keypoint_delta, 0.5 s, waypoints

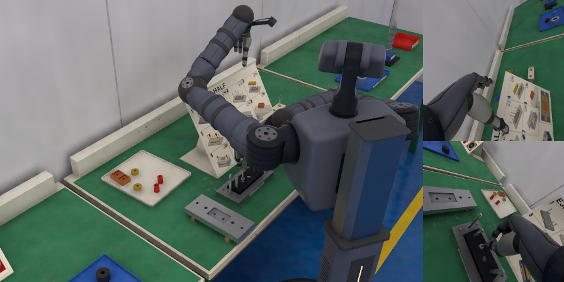R 111 1018 1331, -9 100 1, -99 -9 6, 0, tips 15 39 125, 16 55 126, 7 44 66, -10 41 59, -21 41 53. L 121 763 1669, 0 100 0, -1 0 -100, 96, tips 15 12 123, 21 -106 124, 4 -106 125, -13 -107 122, -28 -104 102. Base. Camera 1115, 0 57 82, 100 0 0

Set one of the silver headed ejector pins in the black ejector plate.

R503508500496499499496499499t501508498i501492497m500500500r500500500l500500500 L500500500 B500500500
